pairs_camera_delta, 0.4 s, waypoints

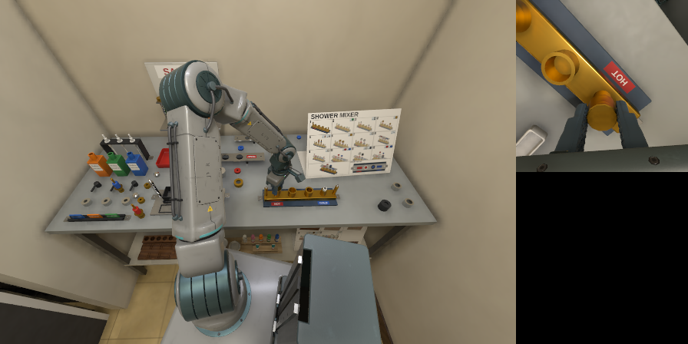R 81 72 826, 0 66 75, -60 60 -53, 31. Base. Head -77 49. Camera 737, 0 -66 -75

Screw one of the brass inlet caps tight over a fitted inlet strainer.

position x=+0 y=+0 z=+0 rotation rx=+0.0 ry=+33.9 rz=+38.5 grip=-31 | base forward=+0 left=+0 turn_left=+0.0
